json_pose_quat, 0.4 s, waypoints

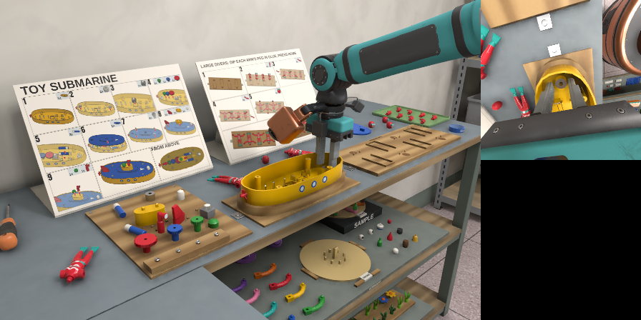R 615 -211 45, 0 0 -100, -95 31 0, 28. Base. Camera 255 755 460, 50 -78 -38, -84 -54 -1
{"arm": {"position": [0.615, -0.211, 0.045], "rotation": [0.002, 0.589, -0.808, -0.001], "gripper": 0.028}, "base": [0.000, 0.000, 0.000]}

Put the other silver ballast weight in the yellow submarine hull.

{"arm": {"position": [0.650, -0.172, 0.098], "rotation": [0.001, 0.589, -0.808, 0.000]}}
